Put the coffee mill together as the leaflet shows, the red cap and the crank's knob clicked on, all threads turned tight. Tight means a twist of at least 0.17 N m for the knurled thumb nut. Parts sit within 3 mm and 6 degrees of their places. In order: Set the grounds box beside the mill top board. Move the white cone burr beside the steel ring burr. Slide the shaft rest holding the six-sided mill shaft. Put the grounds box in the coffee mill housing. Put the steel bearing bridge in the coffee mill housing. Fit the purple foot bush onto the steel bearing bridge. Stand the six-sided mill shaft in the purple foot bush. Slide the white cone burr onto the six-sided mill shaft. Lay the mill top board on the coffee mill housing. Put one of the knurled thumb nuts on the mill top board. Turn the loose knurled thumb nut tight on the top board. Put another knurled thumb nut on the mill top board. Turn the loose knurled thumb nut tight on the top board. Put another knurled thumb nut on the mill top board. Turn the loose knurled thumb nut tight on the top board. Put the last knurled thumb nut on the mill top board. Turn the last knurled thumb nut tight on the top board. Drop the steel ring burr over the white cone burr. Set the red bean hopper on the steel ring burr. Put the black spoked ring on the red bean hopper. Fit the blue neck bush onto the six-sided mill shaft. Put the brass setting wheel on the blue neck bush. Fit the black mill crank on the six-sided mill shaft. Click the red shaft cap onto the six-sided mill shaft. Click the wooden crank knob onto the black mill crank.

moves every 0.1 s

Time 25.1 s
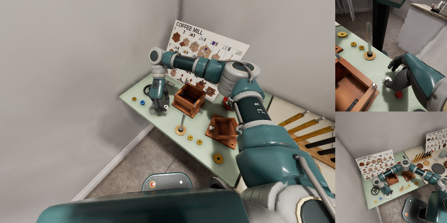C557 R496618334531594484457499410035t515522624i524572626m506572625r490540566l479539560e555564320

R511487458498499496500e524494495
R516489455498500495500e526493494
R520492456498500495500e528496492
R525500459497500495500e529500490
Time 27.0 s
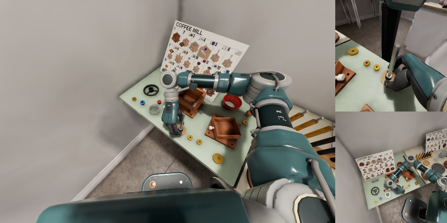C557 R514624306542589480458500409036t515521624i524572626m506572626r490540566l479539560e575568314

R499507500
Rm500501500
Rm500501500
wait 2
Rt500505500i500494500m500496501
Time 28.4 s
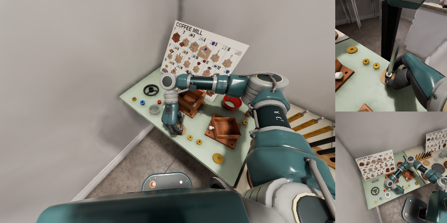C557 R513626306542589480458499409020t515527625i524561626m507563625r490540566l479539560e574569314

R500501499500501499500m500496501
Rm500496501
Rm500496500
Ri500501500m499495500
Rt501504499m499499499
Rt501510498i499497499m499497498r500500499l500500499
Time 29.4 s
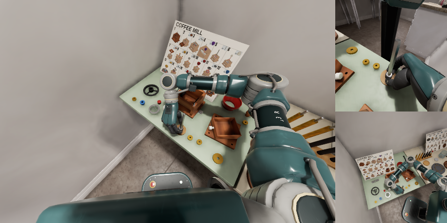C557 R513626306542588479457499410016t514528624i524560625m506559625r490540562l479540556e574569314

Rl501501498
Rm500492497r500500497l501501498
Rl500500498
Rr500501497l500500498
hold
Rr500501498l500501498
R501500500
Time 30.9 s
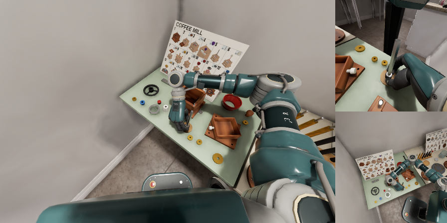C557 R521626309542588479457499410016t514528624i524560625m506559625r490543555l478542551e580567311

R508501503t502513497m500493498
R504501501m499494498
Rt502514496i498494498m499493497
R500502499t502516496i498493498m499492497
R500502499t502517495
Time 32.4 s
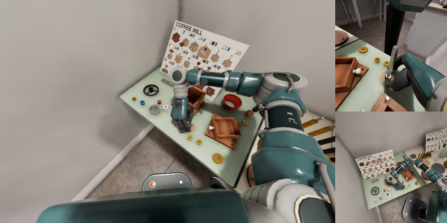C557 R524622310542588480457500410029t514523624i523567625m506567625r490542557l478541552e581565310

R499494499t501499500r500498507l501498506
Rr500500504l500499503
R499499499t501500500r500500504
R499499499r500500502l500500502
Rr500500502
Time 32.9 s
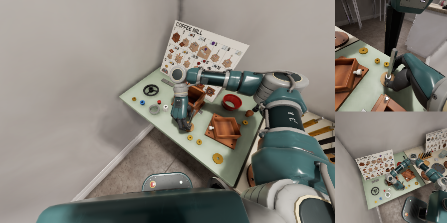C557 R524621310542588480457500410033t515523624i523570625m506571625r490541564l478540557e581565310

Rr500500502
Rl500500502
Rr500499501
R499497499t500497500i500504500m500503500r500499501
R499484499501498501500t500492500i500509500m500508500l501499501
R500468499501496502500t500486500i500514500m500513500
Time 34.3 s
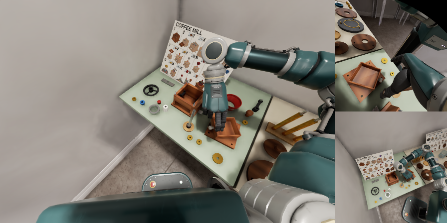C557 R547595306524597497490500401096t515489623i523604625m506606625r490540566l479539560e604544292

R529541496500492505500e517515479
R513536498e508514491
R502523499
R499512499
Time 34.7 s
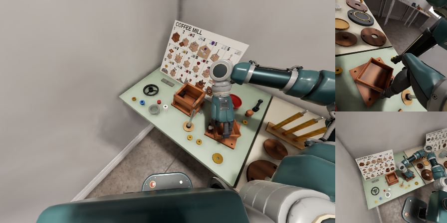C557 R557611305518598499499499400096t515488623i524606624m506606625r490540566l479539560e608549286

R499504499
hold
R500500499
hold
R499500499
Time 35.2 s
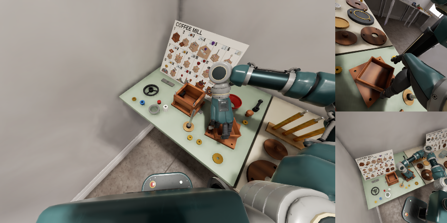C557 R557613305518598499499499400096t515488623i524606624m506606625r490540566l479539560e608550286

hold
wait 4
R499507499500499500500
R498514499
R499518499
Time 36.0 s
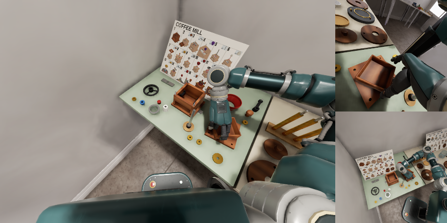C557 R557616305518598499500499400096t515488623i524606624m506606625r490540566l479539560e608551287

R499516500
R499511499
R499505499
hold
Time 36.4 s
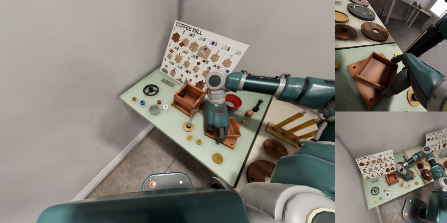C557 R557621305518598499500499400096t515488623i524606624m506606625r490540566l479539560e607553288

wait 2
Rt500509502i500494501m500496500
Rt500511502i500493501m500495500
Ri500493501
Rt500501500i500499500m500495500
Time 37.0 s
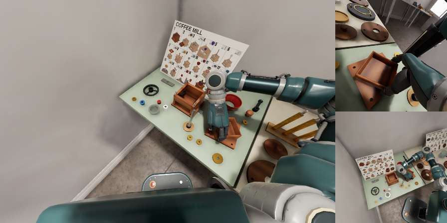C557 R557621305518598499500499400091t515495624i524601625m506602625r490540566l479539560e607553288

Ri500500501m500495500
Rt500504501i500497501m500499500
Rt500519502i500490501m500495500r500500498l500501498
Rt501532501i499483502m500489500r500500497l501500497
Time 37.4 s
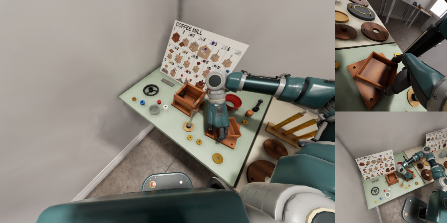C557 R557621305518598499500499400089t514496624i524600625m506600625r490540565l479539559e607553288

Rt502537500i499482502m500484500l501500497
Ri499482502r500500497l501500497
Rt502535499i499480502m500483500r500500497
Rr500500497l500500498
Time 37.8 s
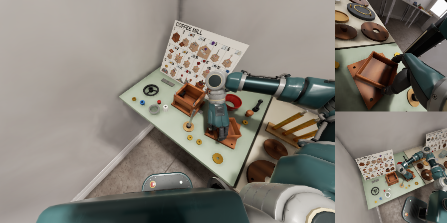C557 R557621305518598499500499400088t515497625i524600625m507600625r490540561l479539555e607553288

Rr500500497l500500498
R499495500
R497483500500497500500m499483500r500501497l500501498
R494469501500494500500
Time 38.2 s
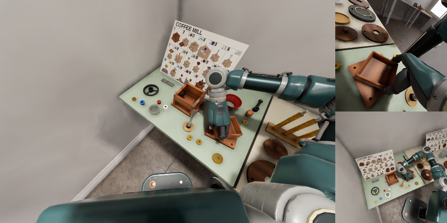C557 R556616305518598499503499400088t515497624i524600625m507600625r490540558l479540553e607552288

R487455503500490500500e493478508
R480449505500488500500r499501499l500501498e484464515
R472448506500486499500e475453520
R467452506500485499500e467448521
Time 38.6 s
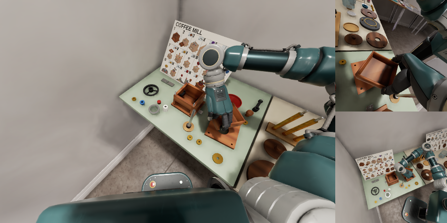C557 R547596308518598503520499402088t515497624i524600625m506600625r490541557l478541551e601539293

R461457506500484500500r500501499l500501499e460448520
R456463506500483500500e455455520
R450470505500482500500e448461520
R447478505500482500500e445471520
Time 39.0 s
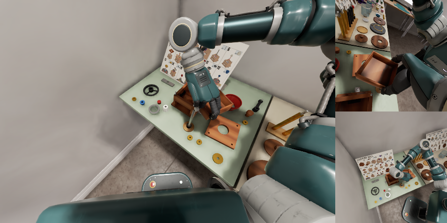C557 R529582311516598507544499410088t515497624i524600625m506600625r490542556l478542551e582519302

R444488505500483500500e444483521
R444499505500483500500e444494522
R447514505501484500500e446505522
R455529505501485501500e452513520
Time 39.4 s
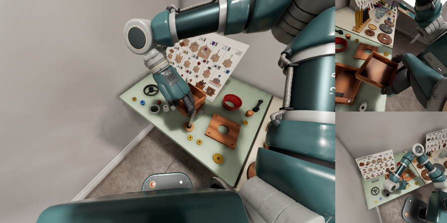C557 R510582314515598510561499421088t515497624i524600625m506600625r490542556l478542551e559515311

R470543504500486501500e464522518
R484552503500487500500e476528516
R496557501501490500500e486531514
R501554500501494500500e493532512
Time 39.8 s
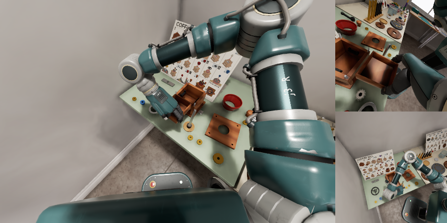C557 R502605315513598513575499434088t515497624i524600625m506600625r490542556l478542551e547526317

R502545499e498532510
R500533499
R499519499
R499508499
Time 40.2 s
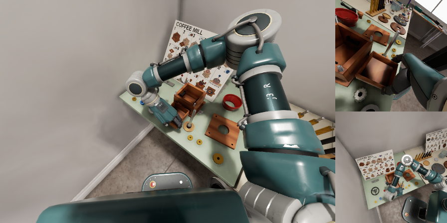C557 R502618315513598513576499435088t515497624i524600625m506600625r490542556l478542551e546536320

hold
hold
hold
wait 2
R499502502499504502500
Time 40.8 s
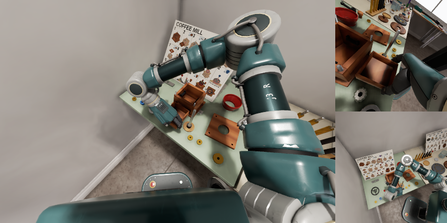C557 R502618315512598513576499435088t515497624i524600625m506600625r490542556l478542551e546536321

R498504505498508503500
R500504505
R501502503500502501500
R501502501
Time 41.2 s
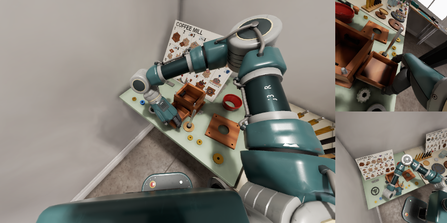C557 R502619317510599511571501429088t515497624i524600625m506600625r490542556l478542551e548538321

R500502500
R500501500
R500499500
R501498502
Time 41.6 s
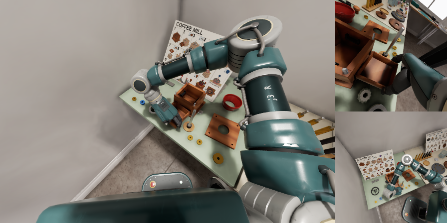C557 R503620318510599511571501429088t515497624i524600625m506600625r490542556l478542551e549539321

R501499503
R501499503
R500500502500499500500
R500500501500497500500
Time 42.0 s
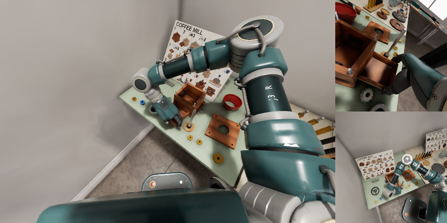C557 R503620319510599511572501430088t515497624i524600625m506600625r490542556l478542551e549539321

R501500500500496500500
R503499500500496500500
R504499500500496500500
R504499501
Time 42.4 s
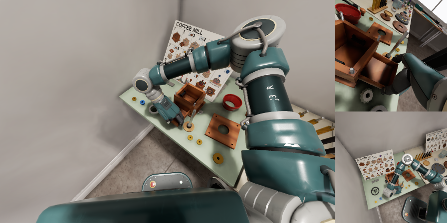C557 R505620320509599511575501434088t515498624i524600625m506600625r490542556l478542551e550538321

R504499501501498499500
R503499501
R501499500500500500500
hold
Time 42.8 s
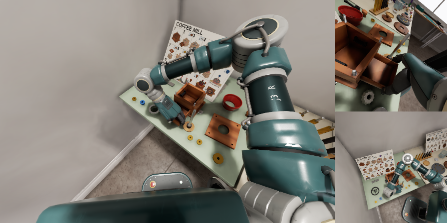C557 R506619320509599512576501435088t515498624i524600625m506600625r490542556l478542551e551538320

hold
hold
R507500508501500499500e503497499
R514500517501499499500e508496498
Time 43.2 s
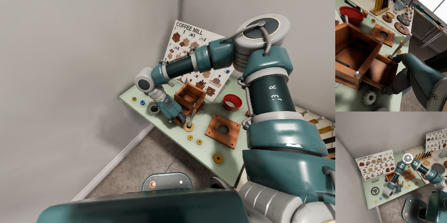C557 R508620323510599512576501435088t515498624i524600625m506600625r490542556l478542551e552538320

R519499523501499499500
R518499521501499498500
R513500515
R506502507502500498500
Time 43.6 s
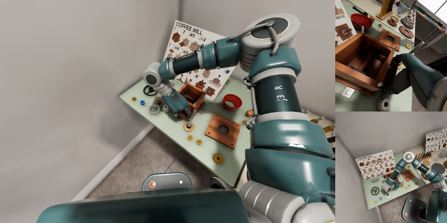C557 R515620330511599513577500436088t515498624i524600625m506600625r490542556l478542551e556537319

R502502502
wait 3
R499499499
hold
hold
Rt500517501i499490502m500491501
Rt500501500i500499500m500499500
Rt500499500i500501500m500501500
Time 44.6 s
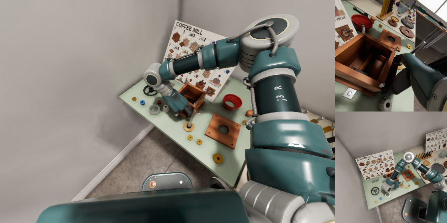C557 R515620331512598514576500436089t514496624i524600625m506600625r490542556l478542551e556538319

Rt500499500i500502500m500502500
Rt500499500i500502500m500502500
Rt500499500i500502500m500503500
Rt501494499i500504499m500504500r500500503l500499503
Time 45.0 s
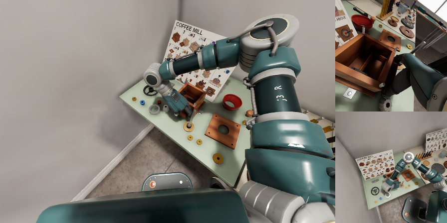C557 R515620331512598514576500436095t514494624i524604625m506603625r490542556l478542551e556538319

Rr500499504
Ri500501500r500497505l501498506
Rr500499506l500499503
Rl501498503
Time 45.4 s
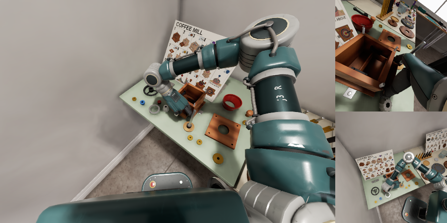C557 R515620331512598514576500436096t515488623i524607624m506606625r490540562l478540556e556538319

Rr500501503l501499503
Rr500500502
hold
Rr500500501l500500501
Rl500500501
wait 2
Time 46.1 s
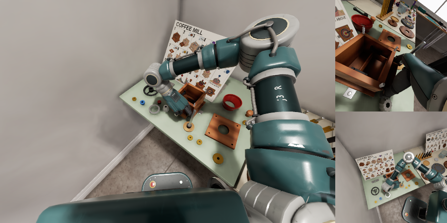C557 R515620331512598514576500436096t515488623i524606624m506606625r490540566l479539559e556538319

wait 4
R497496496
R494490489501500501500
R487485483503500503500
R479483481506500507500e500486497
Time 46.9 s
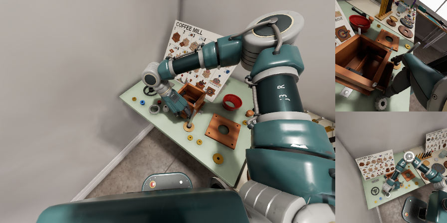C557 R512617327510598516576502436096t515488623i524606624m506606625r490540566l479539559e556536319

R470489485509500511500e496489498
R465499494510500512500e492497501
R466509502508500510500e488506504
R472513508505500507500e485510505
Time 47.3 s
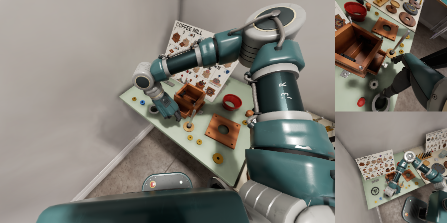C557 R499616325496596528575522437096t515488623i524606624m506606625r490540566l479539559e552534319

R485511511503500504500e491508503
R501506515e504503500
R512501517
R516499518
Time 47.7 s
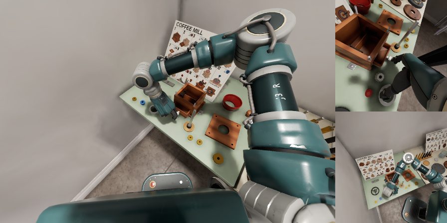C557 R498619331493595530574526438096t515488623i524606624m506606625r490540566l479539559e552535320

R513499515
R508500509
R503500504
hold
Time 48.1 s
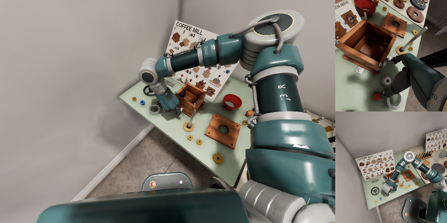C557 R502619336492595530574526438096t515488623i524606624m506606625r490540566l479539559e555536319

R497499497
R494497492
R491492489
R491486489
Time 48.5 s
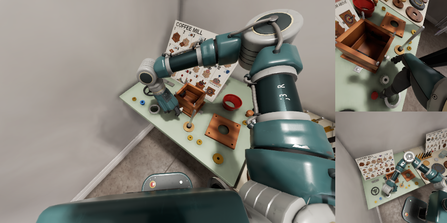C557 R500618334493595531574526438096t515488623i524606624m506606625r490540566l479539559e554535319

R493485492
R496490495
R498496498
hold
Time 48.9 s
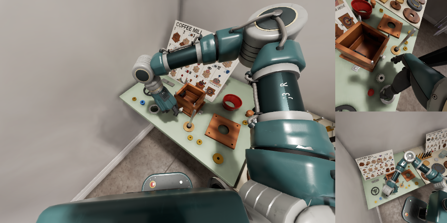C557 R498613332493595531574526438096t515488623i524606624m506606625r490540566l479539559e554533319

hold
R499499499
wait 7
R500500499
R501505501
R502510503
R504513505e500505501
